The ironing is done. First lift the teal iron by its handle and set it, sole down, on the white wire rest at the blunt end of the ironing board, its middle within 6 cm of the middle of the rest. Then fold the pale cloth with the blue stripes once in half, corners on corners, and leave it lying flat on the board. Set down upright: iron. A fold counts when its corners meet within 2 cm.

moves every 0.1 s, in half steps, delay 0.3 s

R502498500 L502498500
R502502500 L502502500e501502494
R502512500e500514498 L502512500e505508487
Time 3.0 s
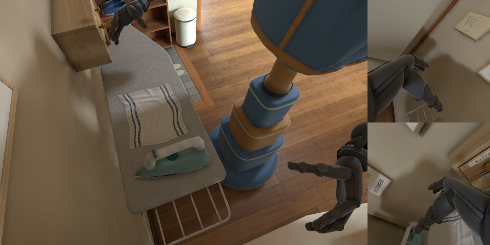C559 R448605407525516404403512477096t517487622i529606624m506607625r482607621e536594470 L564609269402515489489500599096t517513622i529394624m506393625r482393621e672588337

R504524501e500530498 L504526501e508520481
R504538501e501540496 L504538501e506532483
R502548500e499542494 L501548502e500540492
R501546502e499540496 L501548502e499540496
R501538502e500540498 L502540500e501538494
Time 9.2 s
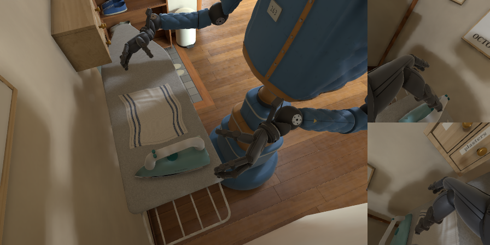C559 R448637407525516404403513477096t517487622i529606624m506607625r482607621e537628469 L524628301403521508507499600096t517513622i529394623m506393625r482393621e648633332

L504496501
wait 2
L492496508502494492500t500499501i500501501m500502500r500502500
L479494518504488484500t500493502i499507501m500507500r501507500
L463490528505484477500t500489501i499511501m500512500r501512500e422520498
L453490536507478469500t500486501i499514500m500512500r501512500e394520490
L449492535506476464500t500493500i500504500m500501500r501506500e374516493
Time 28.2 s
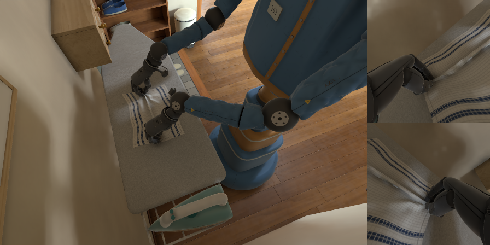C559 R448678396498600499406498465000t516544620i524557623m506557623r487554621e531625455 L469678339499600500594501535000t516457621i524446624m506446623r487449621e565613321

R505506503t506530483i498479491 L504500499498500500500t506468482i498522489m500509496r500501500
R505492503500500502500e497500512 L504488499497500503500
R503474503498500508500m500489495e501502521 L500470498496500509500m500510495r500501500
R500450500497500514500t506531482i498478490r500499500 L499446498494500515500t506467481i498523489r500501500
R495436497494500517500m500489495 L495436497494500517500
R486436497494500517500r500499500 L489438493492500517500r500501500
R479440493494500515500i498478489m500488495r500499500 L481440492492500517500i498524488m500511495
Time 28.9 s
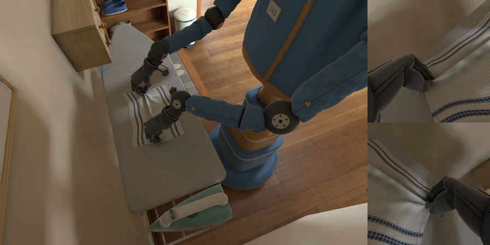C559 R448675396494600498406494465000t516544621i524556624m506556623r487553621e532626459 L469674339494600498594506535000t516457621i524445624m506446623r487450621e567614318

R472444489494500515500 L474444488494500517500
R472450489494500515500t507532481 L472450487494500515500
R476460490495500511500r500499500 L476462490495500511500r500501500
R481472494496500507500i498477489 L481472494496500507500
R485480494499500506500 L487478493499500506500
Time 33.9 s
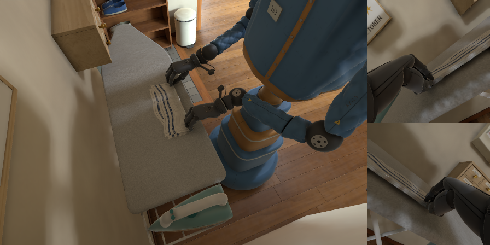C559 R482676409452586483420448470000t516544621i524556624m506555624r487550621e582636477 L503676352451585482580552529000t516457621i524446625m506447624r487452621e602631314

Rt503510495i500494497m500500499r499509500 Lt503489494i500507496m500498499r499492500
Rt502488502i501509500m500511501r499513500 Lt501511501i501490500m500487501r498482500
Rt501479503i501514501m500514501r499516500 Lt501519502i501485500m500485501r499485500
Rt501477503i501514501m500513501r499512500 Lt501522503i501484500m500486501r499491499
Rt500487501i501507500m500506500 Lt500512501i501492500m500494500r499493500
Rt500491501m500501500 L504498501t500507501m500498500
Rt499491501 Lt499507501
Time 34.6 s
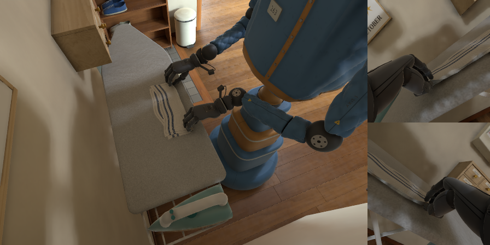C559 R482676409451586483420448470018t517532623i525567625m506567625r486566621e581636477 L503676352451585482580552529019t517469622i525434624m506434624r486436621e602631314

Rt499491501
Rt499490501 Lt499507501
R506498501t499490502 L507496504
R512488503t499489502 L513484505t499508501
R509472506500500498500 L521462507t499507501
R500454508501500494500 L528438511t500500501
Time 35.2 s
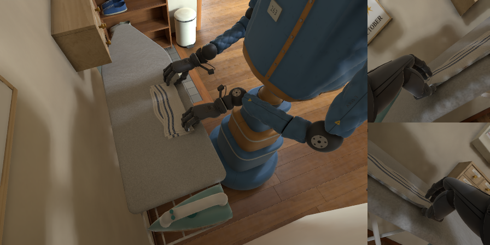C559 R482675409451585482420448470027t517526622i526570624m506570625r485570621e581636477 L503675352451585482580552529029t517474623i526429624m506430624r485430621e602631314

R482448508503500488500t500503500 L528424513t500496500e508496485
R461456507506500485500t500506499 L522420509e499494487
R454468506505500487500 L515428506e498494491
R462478505505500489500 L513444505e497496497
R479486503t500502500 L510464502
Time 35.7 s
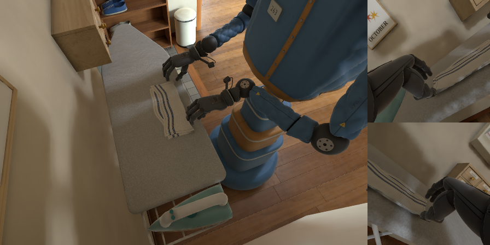C559 R479665411458590485416456469034t516520624i526570624m506570625r485570621e571634484 L509659354451585482580552529032t516478624i526429624m506430624r485430621e605631310

R494490501500500498500 L506484501
R502496500
hold
hold
hold
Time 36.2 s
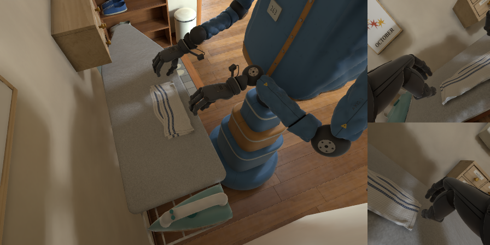C559 R473662411463592487414461468030t516523624i526570624m506570625r485570621e562632485 L511651355451585482580552529031t516477624i526429624m506430624r485430621e604630310

R486502497500500498500
R469506493501500496500
R456506488503500495500
R450510486504500493500
R445512487502500492500
R445514487501498494500
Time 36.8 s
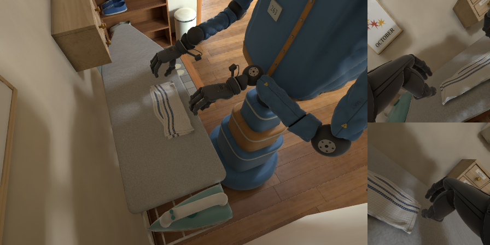C559 R468664410465593487413463468030t516524624i526570624m506570625r485570621e556632483 L511651355451585482580552529031t516477624i526429624m506430624r485430621e604630310

R453522489501498494500
R463532491501500494500
R479530495
R492522498
R500516500
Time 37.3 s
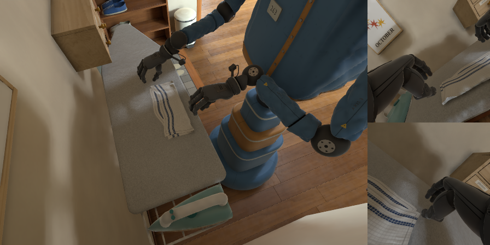C559 R454670407472595489411470466030t516524624i526570624m506570625r485570621e544630475 L511651355451585482580552529031t516477624i526429624m506430624r485430621e604630310

R502510500
hold
hold
hold
R502498500
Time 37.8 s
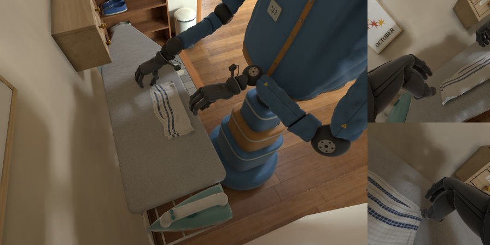C559 R451676407473596489410471467030t516524624i526570624m506570625r485570621e543630473 L511651355451585482580552529031t516477624i526429624m506430624r485430621e604630310

hold
R502500500
R502502500
R502504500
R502506500
R500506498t501499500
R497506497
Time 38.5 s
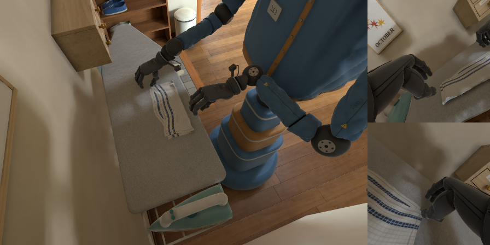C559 R451676407472596489410470467030t516524624i526570624m506570625r485570621e543630473 L511651355451585482580552529031t516477624i526429624m506430624r485430621e604630310

R495506495
R495506495
R497506495
R497506495t502501500
hold
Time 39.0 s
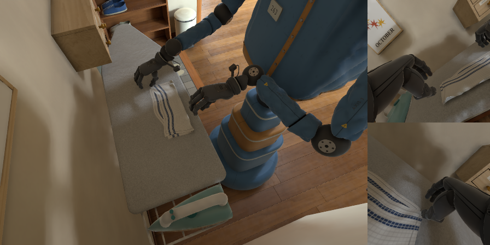C559 R450676406473596489410471467031t516522623i526570624m506570625r485570621e542630472 L511651355451585482580552529031t516477624i526429624m506430624r485430621e604630310

Rt502502501
hold
hold
R504490501t502501500
R506480501
R516464504499500504500t500500499
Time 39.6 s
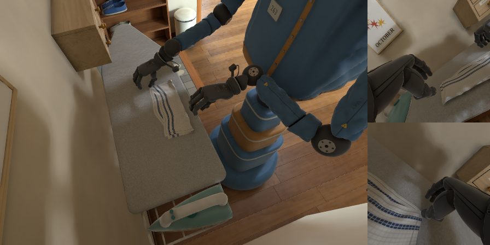C559 R450676405473596490410471467030t517524624i526570624m506570625r485570621e542630471 L511651355451585482580552529031t516477624i526429624m506430624r485430621e604630310

R531452507498500508500
R550450516497500512500t499499500
R567454522494500515500t499499500
R575458524494500515500
R577458524494500515500
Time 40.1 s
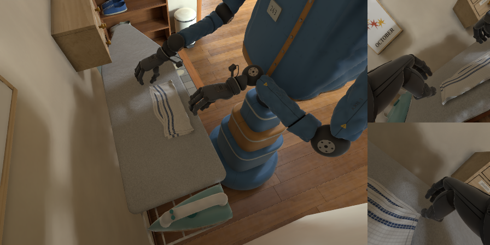C559 R456666407468594488412466467030t518524623i526570624m506570625r485570621e548631477 L511651355451585482580552529031t516477624i526429624m506430624r485430621e604630310

R577460522494500517500
R573462523494502517500e579498531
R559468518495502513500
R542476512498500510500
R523488505
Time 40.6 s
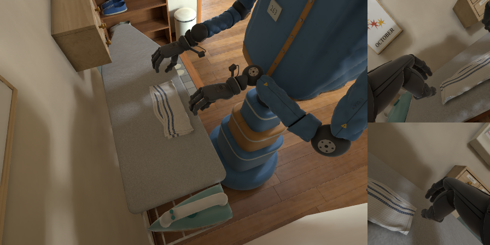C559 R476655413454587483418451470030t517523623i526570624m506570625r485570621e570633487 L511651355451585482580552529031t516477624i526429624m506430624r485430621e604630310

hold
R502498500
hold
hold
hold
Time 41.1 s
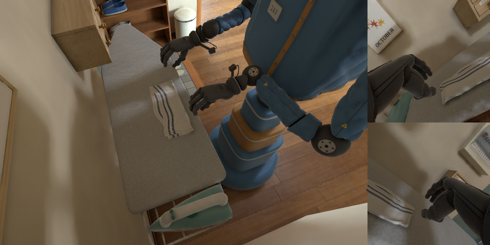C559 R481652415450585482420447471030t517523623i526570624m506570625r485570621e576632489 L511651355451585482580552529031t516477624i526429624m506430624r485430621e604630310

hold
hold
hold
hold
hold
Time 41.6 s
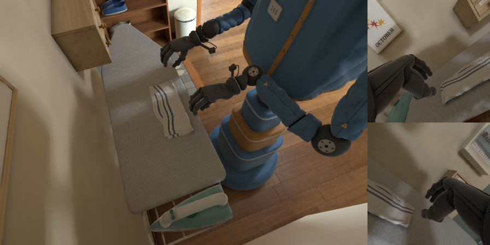C559 R481652415450585482420447471030t517523623i526570624m506570625r485570621e576632489 L511651355451585482580552529031t516477624i526429624m506430624r485430621e604630310

hold
hold
hold
hold
hold
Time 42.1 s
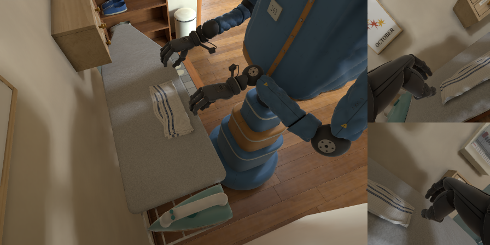C559 R481652415450585482420447471030t517523623i526570624m506570625r485570621e576632489 L511651355451585482580552529031t516477624i526429624m506430624r485430621e604630310

done
